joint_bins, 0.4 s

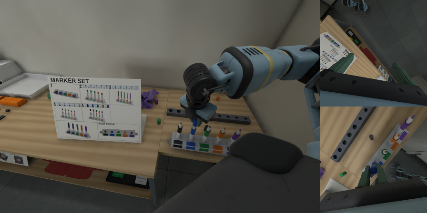R joints 143 64 -116 134 -91 93 147, 377 -325 162, 5 -26 -97, -98 -18 0, 19. L joints 4 141 40 73 134 -107 19, 464 374 490, 0 0 -100, 0 100 0, 110. Torso joints 411. Base. Head -31 42. Camera 183 -43 524, 63 -38 -67, -51 -86 0

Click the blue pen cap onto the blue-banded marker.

121 127 114 128 113 115 131 0 128 129 128 127 128 127 128 255 127 128 128 128 128 128
